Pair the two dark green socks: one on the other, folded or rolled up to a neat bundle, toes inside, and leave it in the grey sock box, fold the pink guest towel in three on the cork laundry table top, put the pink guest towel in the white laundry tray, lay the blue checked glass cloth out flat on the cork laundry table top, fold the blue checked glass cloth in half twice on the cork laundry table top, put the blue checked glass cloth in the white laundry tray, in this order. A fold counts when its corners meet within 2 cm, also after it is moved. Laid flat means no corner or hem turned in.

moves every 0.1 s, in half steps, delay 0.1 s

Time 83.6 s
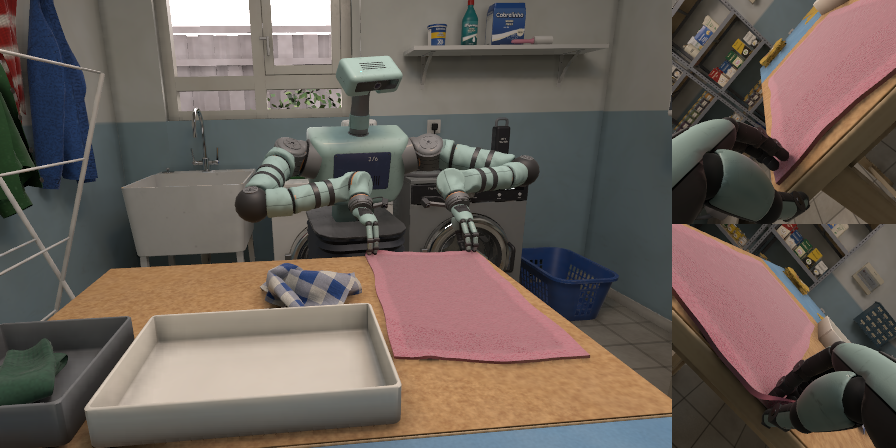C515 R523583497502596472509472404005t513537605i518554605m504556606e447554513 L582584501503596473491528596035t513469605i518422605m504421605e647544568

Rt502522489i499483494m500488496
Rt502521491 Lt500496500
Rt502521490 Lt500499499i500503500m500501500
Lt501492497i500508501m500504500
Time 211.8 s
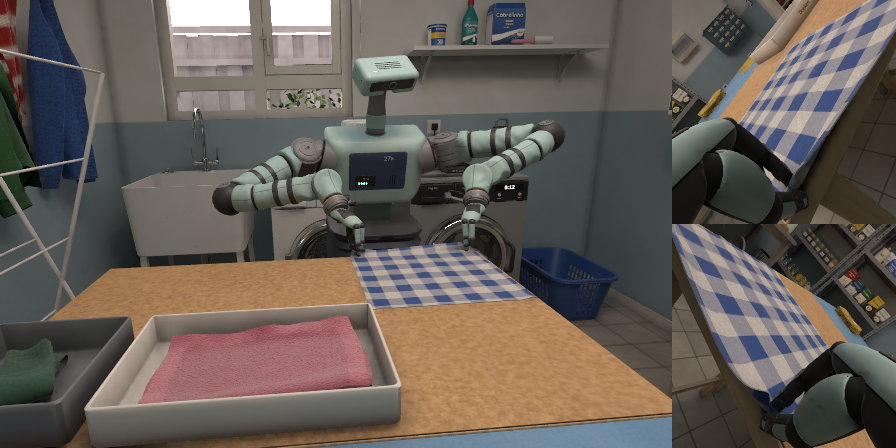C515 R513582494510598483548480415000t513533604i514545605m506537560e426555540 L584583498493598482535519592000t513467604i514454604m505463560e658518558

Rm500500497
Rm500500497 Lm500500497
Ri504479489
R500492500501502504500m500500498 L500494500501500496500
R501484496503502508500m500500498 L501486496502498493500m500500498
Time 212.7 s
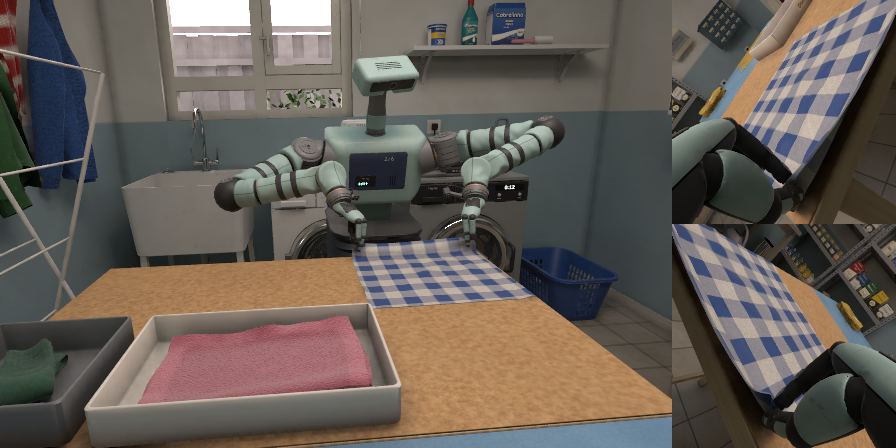C515 R513577491502599485548486413000t513535603i514544604m506537554e429550534 L584578496500599484535515592000t513464602i514456603m506463554e656514555

R504454458503506501500 L500452460502494499500
R503458461500506500500 L502456463502494499500
R502472476 L502472476
hold
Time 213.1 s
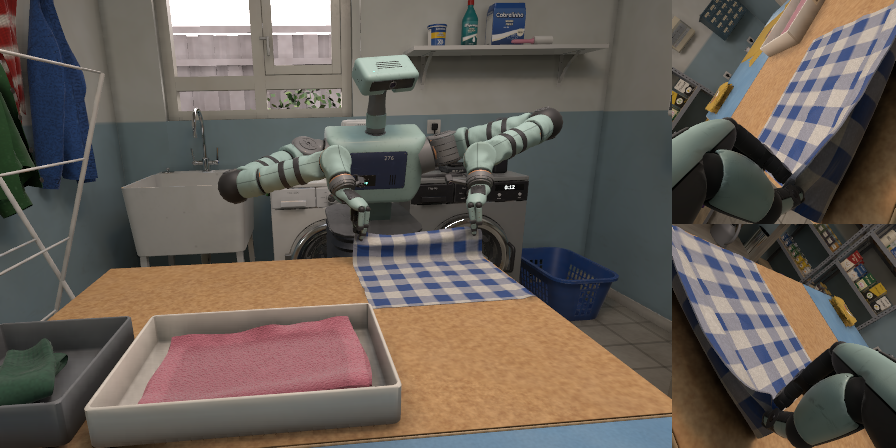C515 R514568482500599487544488411000t513535603i514544604m506538552e434544529 L584568487502599486531513594000t513464602i514456603m506462553e652508553

L499496503498500501500
hold
hold
hold
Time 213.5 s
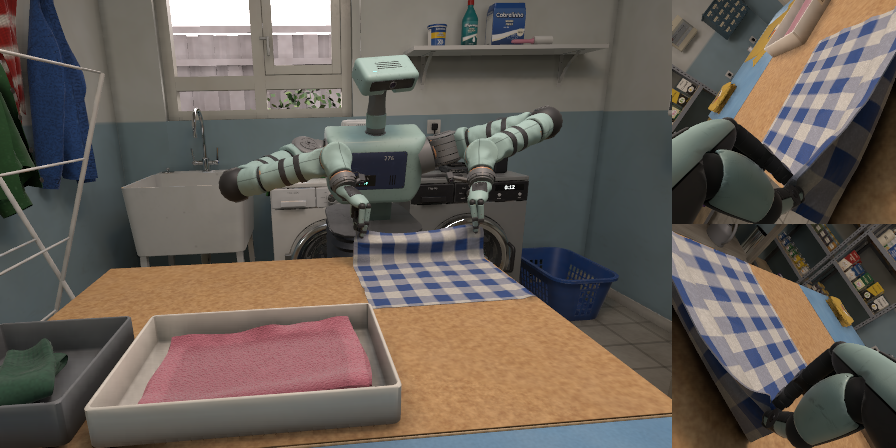C515 R514567481500599486544488411000t513535603i514544604m506538552e434543529 L584567486501599486531513594000t513464602i514456603m506462553e652508553

hold
L500498500
hold
L501498502
hold
L499498503
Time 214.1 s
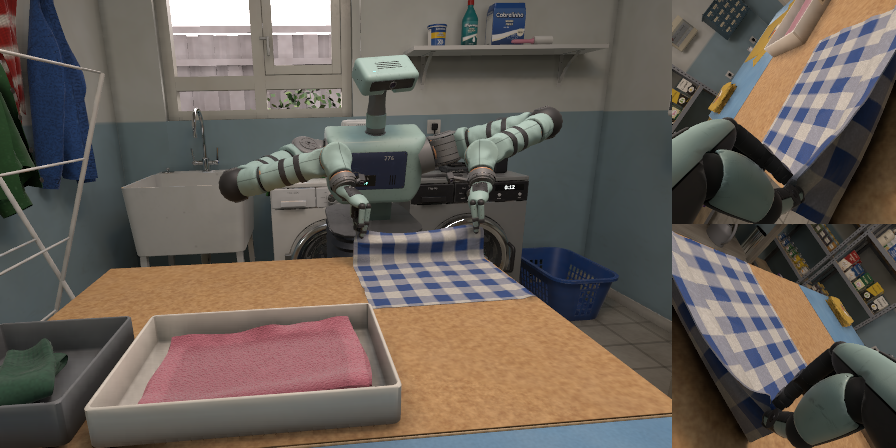C515 R514567481500599486544488411000t513535603i514544604m506538552e434543529 L584567485501599486531513594000t513464602i514456603m506462553e652508553

hold
hold
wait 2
R502488482504506499500 L502486482503494501500
R504476458506512498500 L505476462507488502500
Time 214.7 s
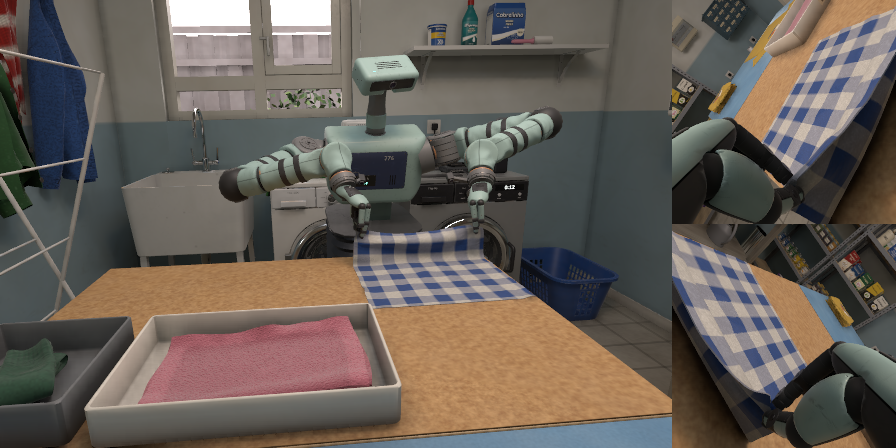C515 R514567480500599487543488411000t513535603i514544604m506538552e434543529 L584567485501599486530513594000t513464602i514456603m506462553e652508553

R506470440508516499500 L505468443510484503500
R506466430508520499500 L507464431510480503500
R507470421508522499500 L509466424507478502500
R509478418506522498500 L506476423507478502500
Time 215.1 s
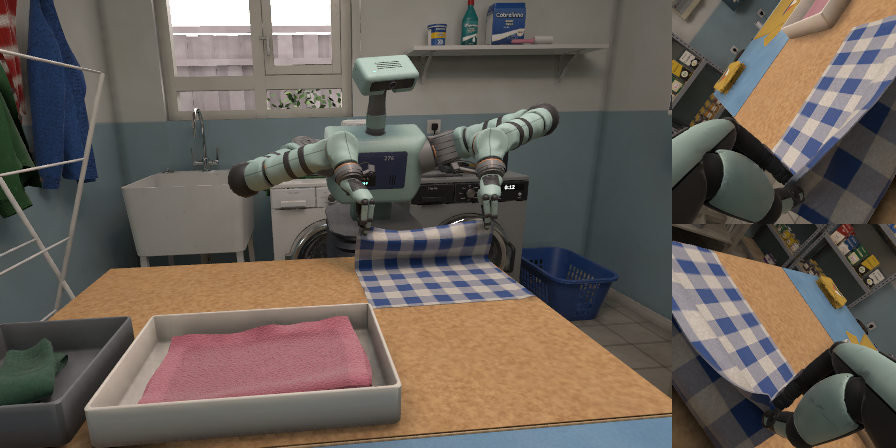C515 R516560466500600494531494405000t513535603i514544604m506538552e442539523 L586561471501600494517506598000t513464602i514456603m506462553e646506547

R507498421504520499500 L506496423505480502500
R506518421502518499500 L507518425500482500500e449518455
R505530426497518499500 L507530431497484499500
R505536432496516499500 L507536436498486501500
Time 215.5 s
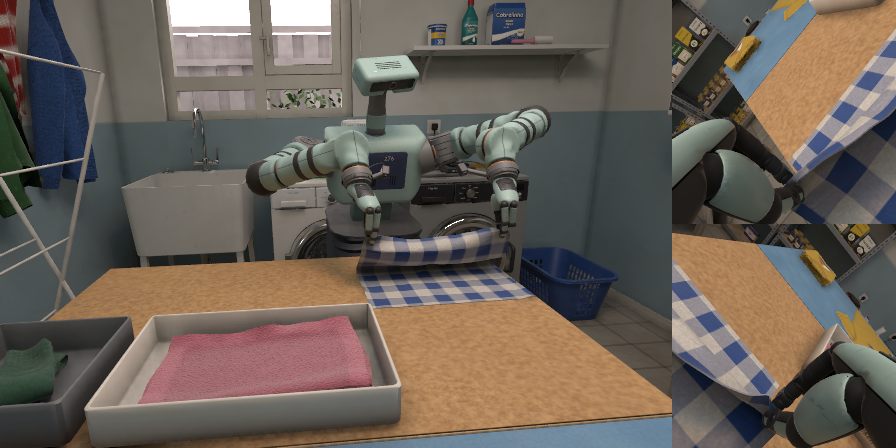C515 R517562448501600498516498401000t513535603i514544604m506538552e455537517 L587562454500600498502502600000t513464602i514456603m506462553e636507538

R505538443496512499500 L504540447496488501500
R503542456496508499500 L504542458496490499500
R501538468496506499500 L503538467496494499500
R501532474496504499500 L502532476496496499500
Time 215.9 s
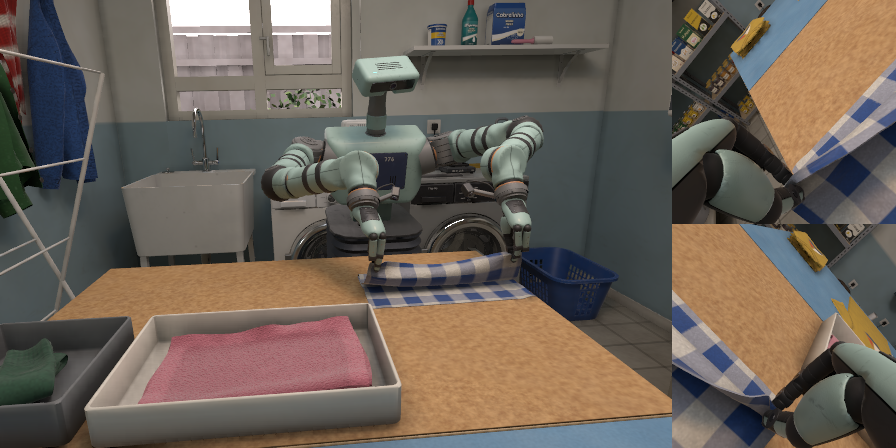C515 R518571436501600496508496400000t513535603i514544604m506538552e465541515 L588572442500600497494503600000t513464602i514456603m506462553e628514531

R502518487 L500518487
R499504498
hold
hold
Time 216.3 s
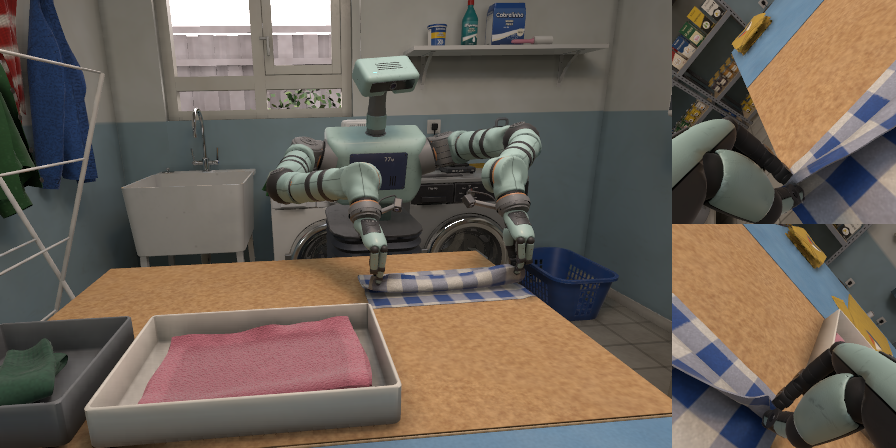C515 R519575432501600495507495400000t513535603i514544604m506538552e468542515 L588575439500600495493505600000t513464602i514456603m506462553e625518529

hold
L501498502
hold
hold
hold
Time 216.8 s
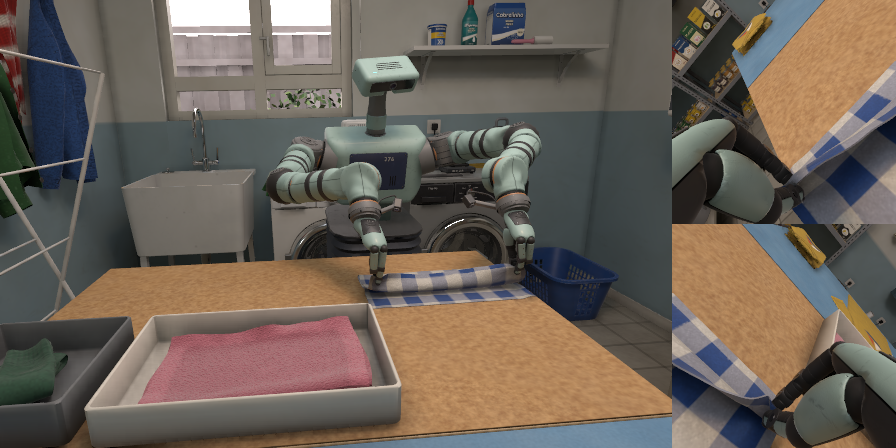C515 R519575432501600495507495400000t513535603i514544604m506538552e468542515 L588575439500600495493505600000t513464602i514456603m506462553e625518529

hold
hold
R499500498503500501500 L501500497504500499500
R499504492507500502500 L502504493506500500500
R498506490509500501500 L501506491508500499500
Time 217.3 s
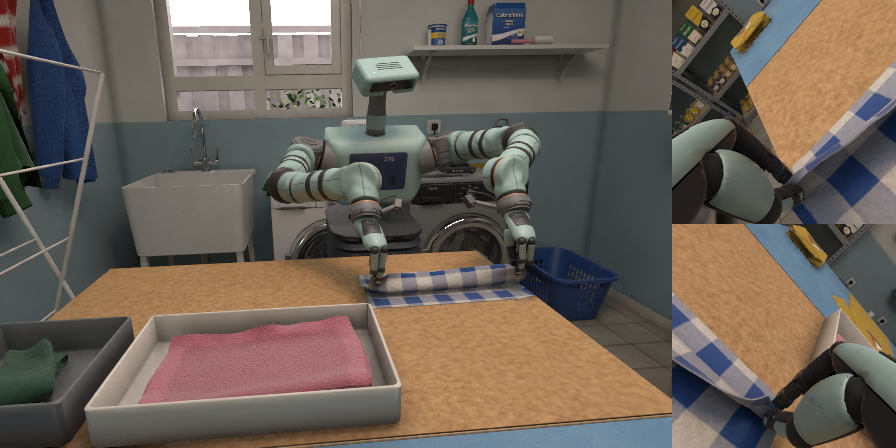C515 R519576432500600497507497400000t513535603i514544604m506538552e469542515 L588576439500600497493503600000t513464602i514456603m506462553e624518528

R497504492509500501500 L501506491508500499500
R497504492507502502500 L502504493506498500500
R497504492507504502500 L502504493506496500500
R500502494504504501500 L502504493506496500500
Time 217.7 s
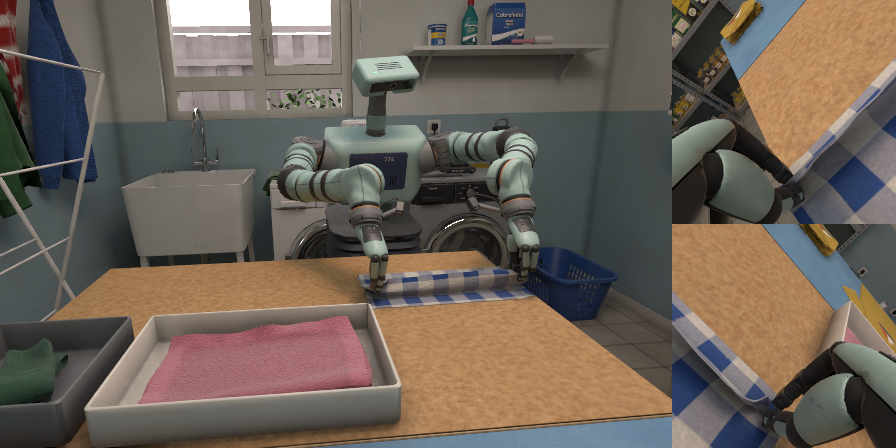C515 R518578429500600503506503400000t513535603i514544604m506538552e475540514 L589578436500600503492497600000t513464602i514456603m506462553e619521526

R501504496504506501500 L501504496506494500500
R499504496505508502500 L501504496504492501500
R499502496505508502500 L501504496504494499500
R501502496504506501500 L501504496504494499500
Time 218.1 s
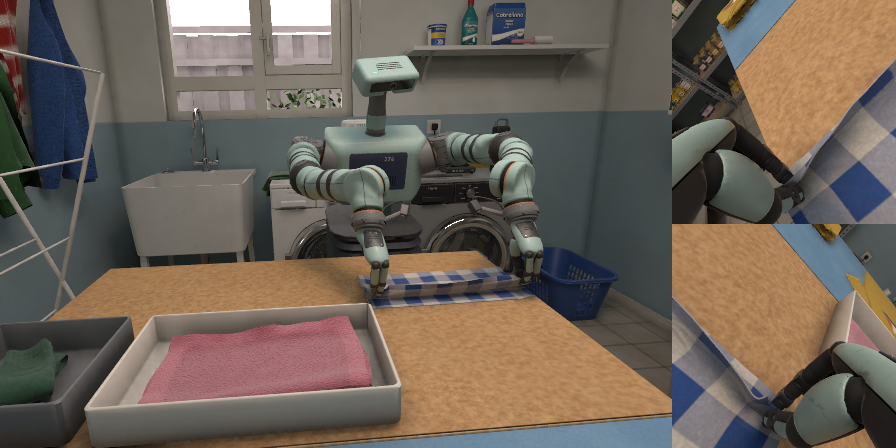C515 R519579427499600508501508400000t513535603i514544604m506538552e483537514 L589579434500600508488492599000t513464602i514456603m506462553e614524524

R500504500504506501500 L501502497504494501500
L501500502
R495496510
hold
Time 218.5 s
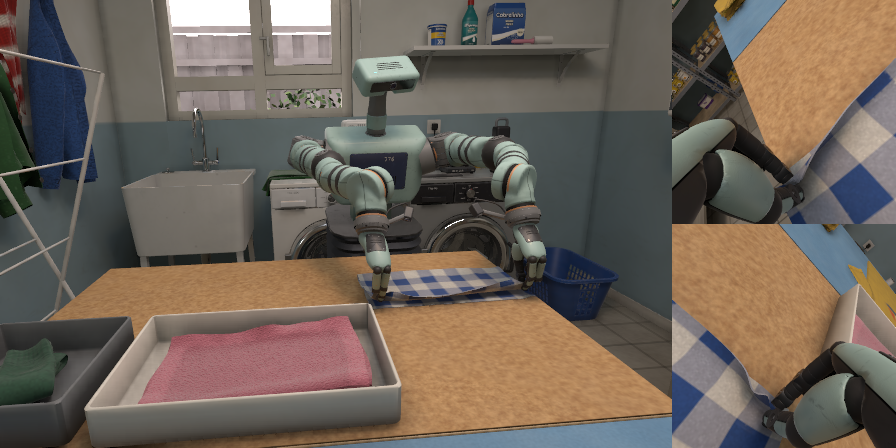C515 R519580425499599511498511401000t513535603i514544604m506538552e497532515 L590581433499599511485489598000t513464602i514456603m506462553e609526523

hold
hold
hold
hold
L499494509
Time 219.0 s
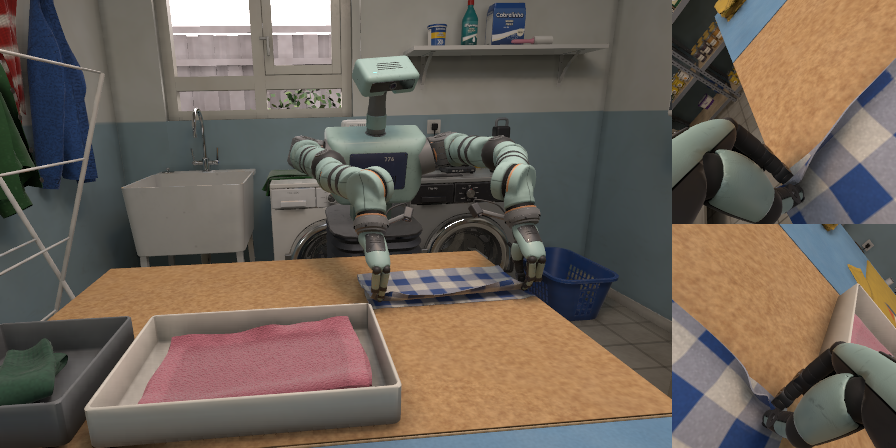C515 R519580425499599511498511401000t513535603i514544604m506538552e497531515 L589581433499599510485490598000t513464602i514456603m506462553e609526523

hold
hold
hold
L500496506
hold
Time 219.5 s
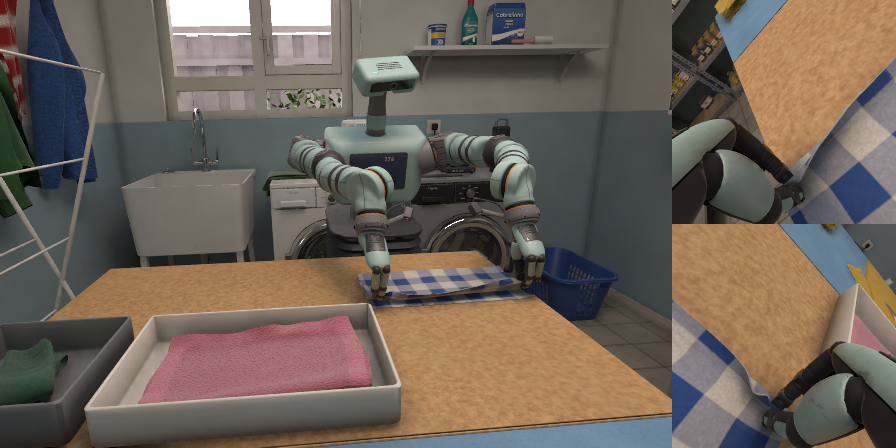C515 R519580425499599511498511401000t513535603i514544604m506538552e497531515 L589580433499599510485490598000t513464602i514456603m506462553e610525523

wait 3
Rt502517492i503482491m500500501 Lt502485493i503515493
Rt501505497i501494496m500499504 Lt501496498i501504498m500500502
Rt500492501i499508500m500499507 Lt500509501i499492501m500501505
Rt499487502i498512501m500499508 Lt500514502i499487502m500501505
Rt499486502i498513501 Lt500515502i499487502
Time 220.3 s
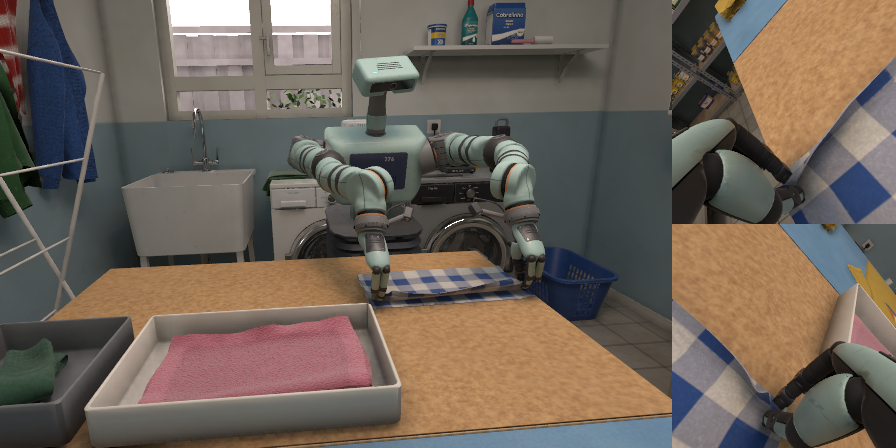C515 R519580425499599511498511401000t513534603i514546604m506537556e497531515 L589580433500599510485490598000t513466602i514454604m506462555e610525523

Rt499491501i499508501 Lt500509501i499492501m500500502
Rt500497500i500503500m500500502 Lt500503500i500498500m500500502
Li500501500
Ri500499500 Lm500500502
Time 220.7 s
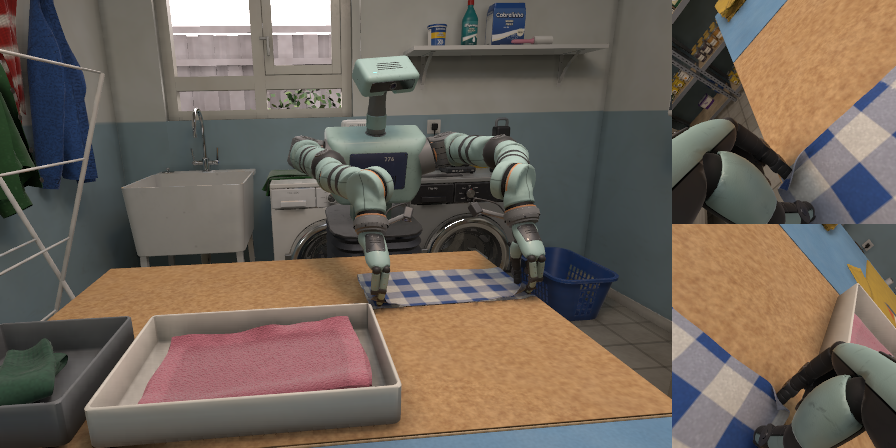C515 R519580425499599511498511401013t513522605i513557605m506536562e497531515 L589580433500599510485490598013t513479604i513443605m506463559e610525523

hold
R497496510498498501500e487510498 L499496504m500500502
R497496510496496499500e469518492 L499496503497502499500
R496498508495496498500e466518495 L499496503496504499500
R496498508495496498500 L499496503494504500500
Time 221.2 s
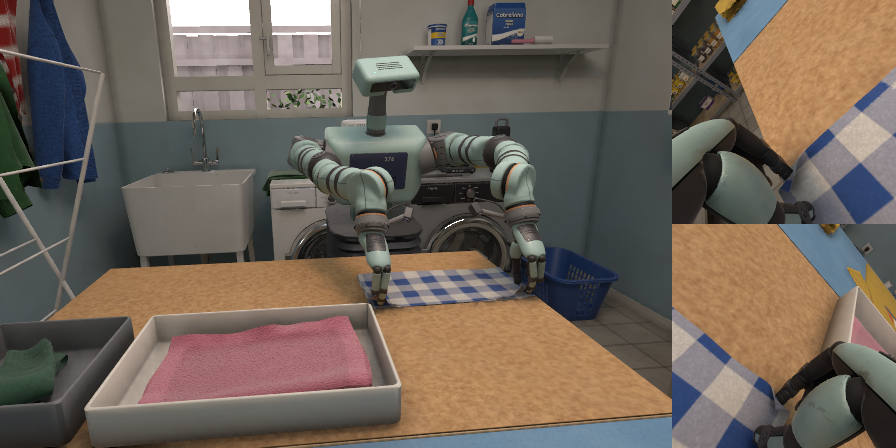C515 R519580425499600509499509400012t513522604i513557605m506536563e493533515 L589580433500600510485490598013t513479604i513443605m506463561e610525523

R498498507496496499500 L499496504494504500500
R498496507494496500500 L501496502494504500500
R498496507493494498500 L501496502494504500500
R498496505495494498500 L499496503496504499500
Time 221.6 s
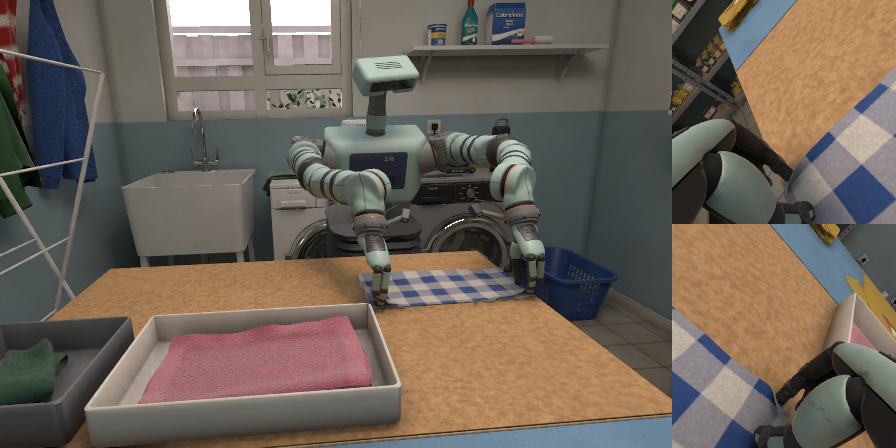C515 R519581425499600505502505400012t513522604i513557605m506536563e487536514 L589580432500600505488495599013t513479604i513443605m506463562e612525524

R497496503495496498500 L498496501494504500500
R499496503493496498500 L500496500494504500500
R500496500491496499500 L499496498491504499500
R499496498489498500500 L501496496489502500500
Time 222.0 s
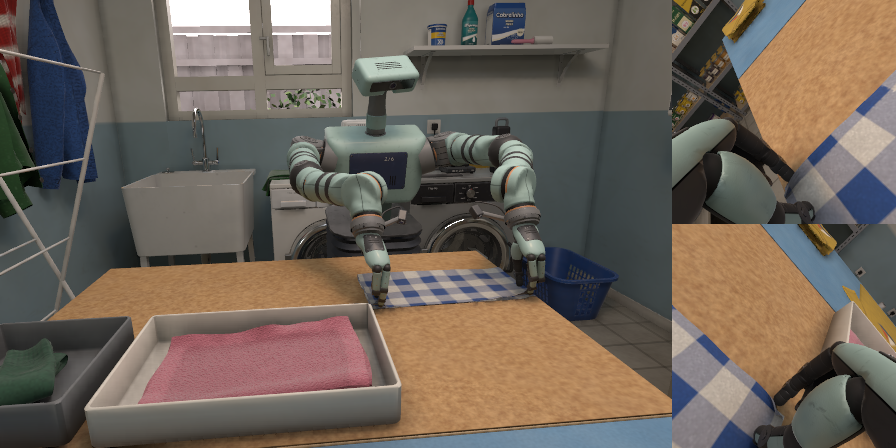C515 R519581424500600500506500400012t513522604i513557605m506536563e483538514 L590580431500600501491499600013t513479604i513443605m506463562e614525524

R499496496489500500500 L501496491489500500500
R500496494489500498500 L501496491489500500500
R500496494489500498500 L501498491487500498500
R500496494489500498500 L501496491487500498500
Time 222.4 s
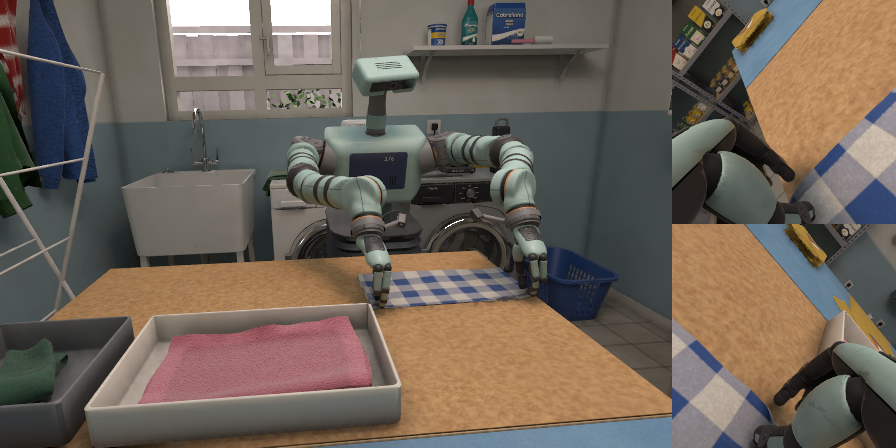C515 R519581421501600492507492401012t513522604i513557605m506536563e481540514 L590580429501600493492507599013t513479604i513443605m506463562e615526524

R500496494487500498500 L500496489489500500500
R498496494487500500500 L500496489489500500500
R498488494489500500500 L499486492489500498500
R501470496491500499500 L500468494489500500500e493490498
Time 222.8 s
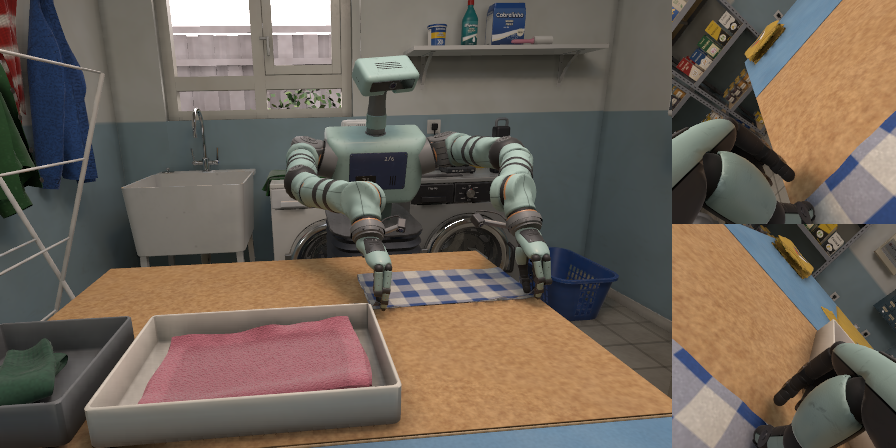C515 R519580418501599483507483402012t513522604i513557605m506536563e479541514 L590580425501599484492516598013t513479604i513443605m506463562e614527524

R498454505494496500500 L502456506494504500500e505478502
R491450522498490501500 L504450524499510498500
R486454539503484501500 L504454541503516497500
R483462553508478504500 L505462556508524497500
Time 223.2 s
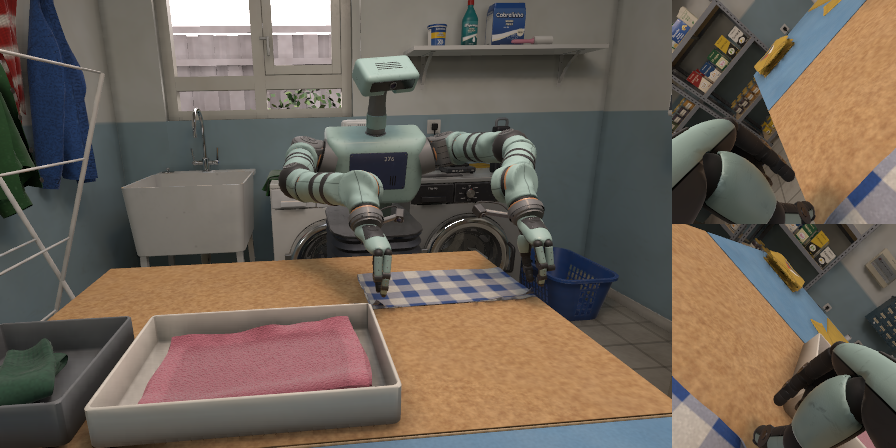C515 R519572419502598479511479403012t513522604i513557605m506536563e474539514 L591572425502598480496520598013t513479604i513443605m506463562e618521526

R481466560510472505500 L509468565510528498500
R482470562510472505500 L509468567512528498500
R481470560510472505500 L509468567511528496500
R481470560512472504500 L507470566511528496500
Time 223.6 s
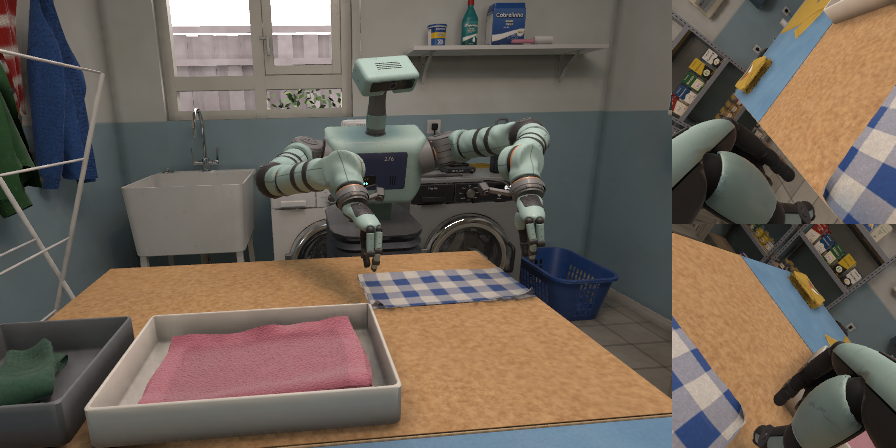C515 R515565431502599485529485406012t513522604i513557605m506536563e460538516 L592565438500599485515514598013t513479604i513443605m506463562e631515532

R484472555512476504500e465484509 L507474559512524498500
R488478543510480503500e475486507 L506478547508520499500e521490518
R491486527505486502500 L505486530506514500500
R496492512
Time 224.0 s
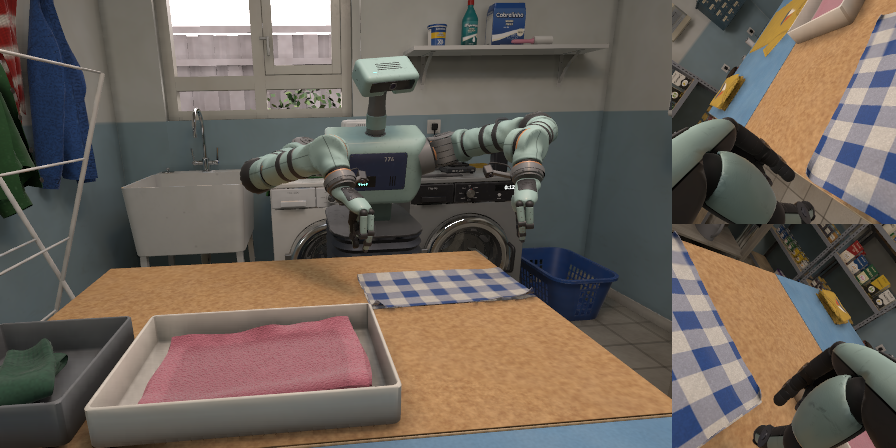C515 R511560442501600492546492412012t513522604i513557605m506536563e450536518 L594560450501600492533508594013t513479604i513443605m506463562e640511539

L499496504
hold
hold
hold
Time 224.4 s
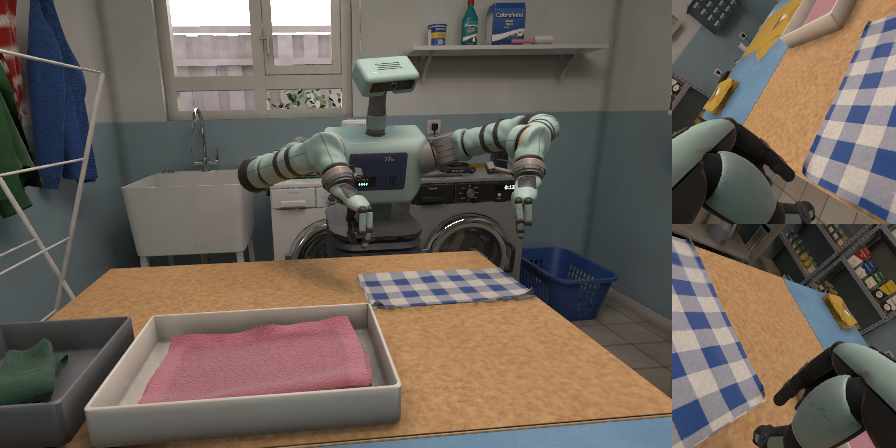C515 R511560443501600493549493413012t513522604i513557605m506536563e450535519 L594559452500600493535506593013t513479604i513443605m506463562e641510540

hold
R499496504 L498498501
hold
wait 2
R502500499500508500500t500505500i500495500 L497500499500494500500t500497501i500505500
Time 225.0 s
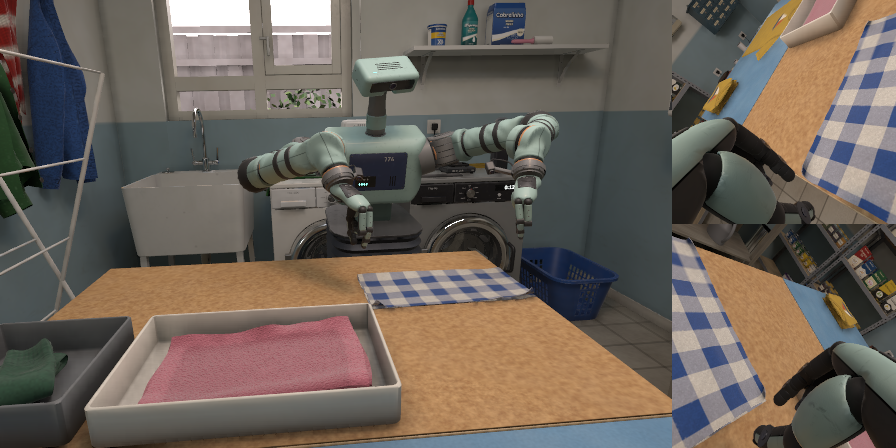C515 R511560443500600493549493413012t513522604i513557605m506536563e450535519 L594560451500600493535506593013t513479604i513443605m506463562e641511540

R505506496500516500500 L496506495500486500500
R509512490499524498500t500505500i500495500 L495512491498480501500t500496500i500505500
R510514488499530498500t500504500i501495500 L491514488498476501500t499495500i500506500
R512516487499534498500t500504500i501496500 L491516486500474500500t499495500
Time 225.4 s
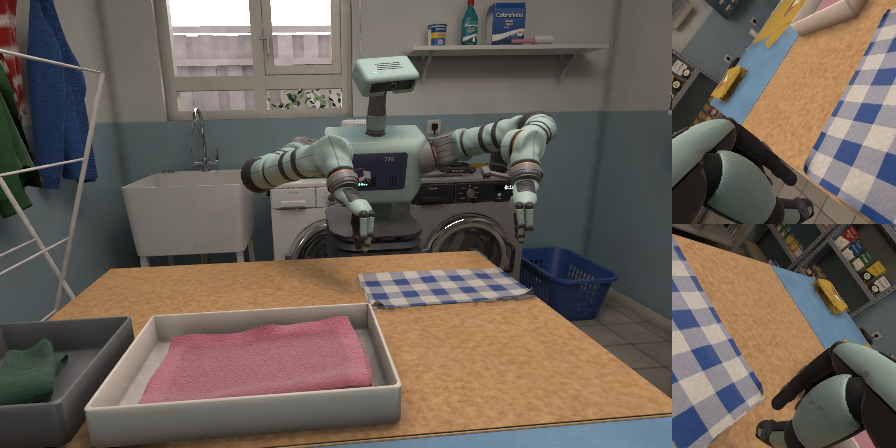C515 R513562441500600493536493407005t513527604i513552605m506536563e452535518 L593562449501600493524507597007t513475605i513448606m506463562e639510538

R512514487499534498500t500502499i500498499 L491516486500474500500t500495500
R513514489500534500500t500509497i501491497m500500498 L491514486498474501500i501504499
R512516487500534500500t500502499i500498499m499500500 L491514488498474501500t501491497i502509497m500500499
R512516487497532499500t501509497i502491497m500500498 L491516488500474500500t500498500i500499500m500500501
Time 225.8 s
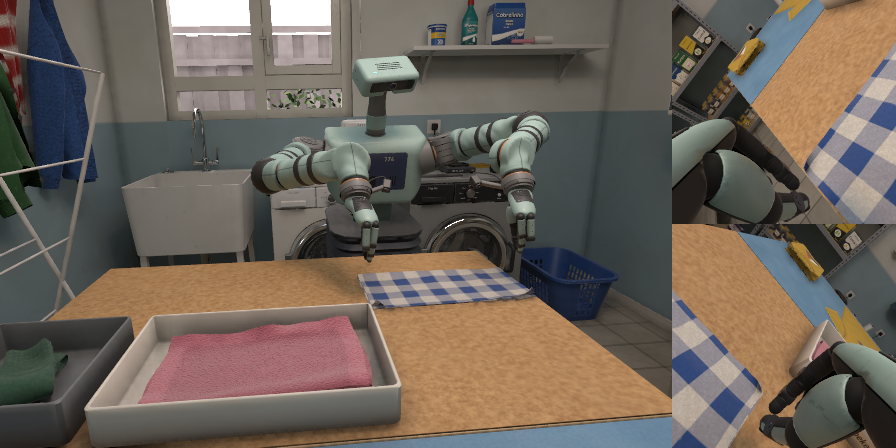C515 R515566438499600493510493401000t513533603i514545604m506536562e459536516 L592566446502600493504507600000t513470605i514454605m506463562e633511535

R512514487497534499500t502515494i503486494m500500497 L491516488500474500500i499497501
R510516488500534500500t502519492i503482491 L491516486498474501500
R511516490500532500500t501511496i502490496m500500497 L491516486498474501500t500501500
R513516489499534498500t500495502i499506502m500500503 L493516488500474500500
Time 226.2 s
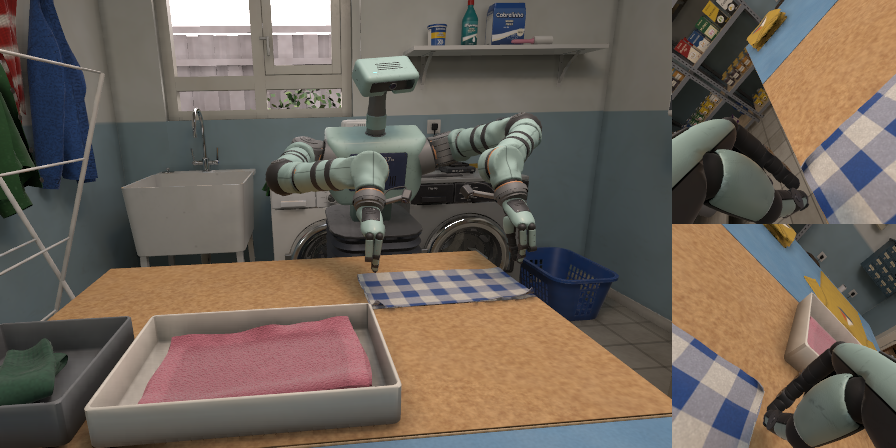C515 R518571434498600494484493401000t512536602i514542603m505537559e468537514 L590571442502600493484507598000t513469605i513453606m506463563e627512531

R512518487499532498500t500497501i499504501m500500503 L491518488500474500500
R507528491498524501500t500495502i499506502m500500504 L493530492498480501500
R505538496498518501500t500497501i499503501 L494540496498486501500e469524486
R503536501m500500501 L497536499
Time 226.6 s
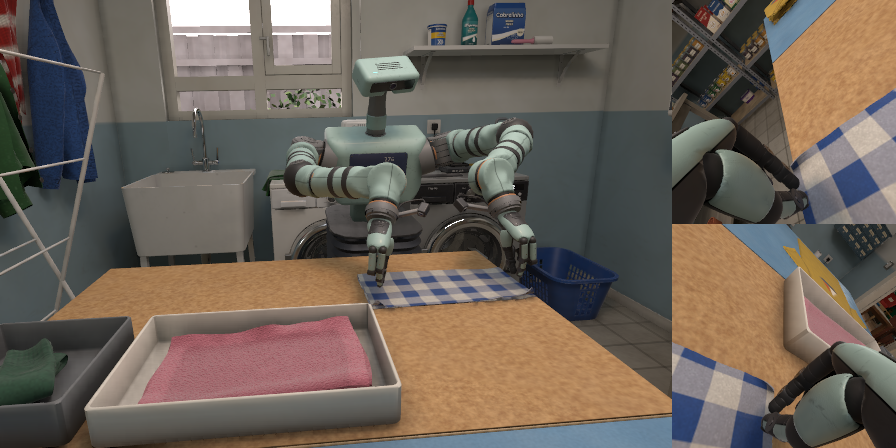C515 R520577431498600494464493407000t512532604i514548605m505536562e479538513 L589577439502600494467507594000t513469604i513452606m506463563e620515527

R501526504 L499524503
R499514504500500500500 L499512504
Rt500501500i500499500
hold
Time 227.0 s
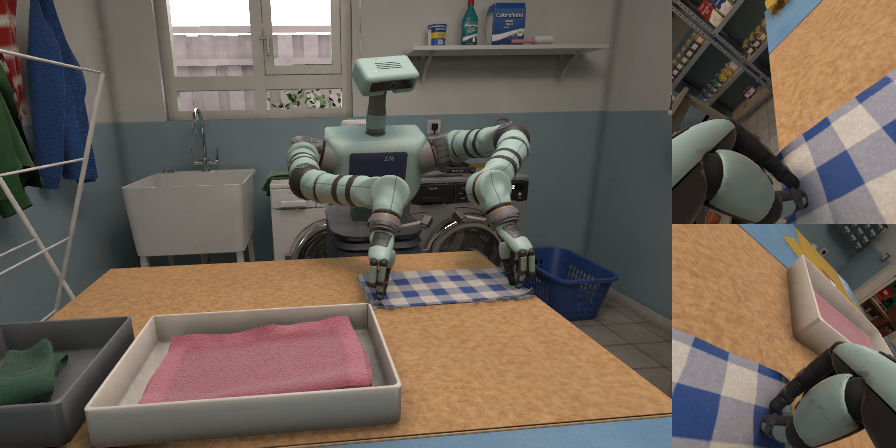C515 R521582431497600494461493408000t512531604i513549606m505536563e483540514 L588582439503600493466507594000t513468604i513452606m506463563e617518526

Rt500499501
Rt501496501i500502500 Lt500505501i500497499
R496502501t501489500i500509499 L499500498502500499500t499512501i499490499
R496502499502500499500t501481500i499514500 L501500497t500520500i500483498
R497502497t500473499i499517500 L501502497t500527500i499482500
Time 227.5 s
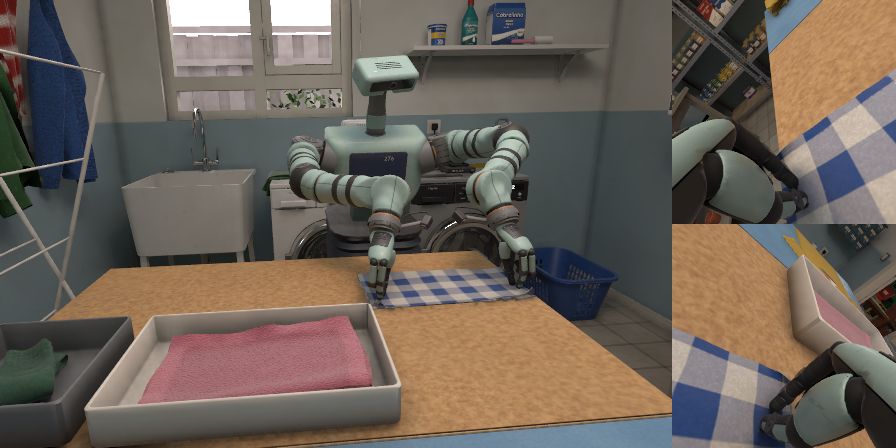C515 R521582431497600494461493408000t513531604i513550605m505536563e483540514 L588582439503600494466507594001t513470604i513450605m506463563e617518525

R499502498t500471499i499515500 L501500497503500501500t500529499i500487501
R498502501502500499500t500472498i500512499 Lt501527498
R498502501t500477498 L500502500t500520498
R498502501502498499500t500487500i500499500 L500502500t501513498
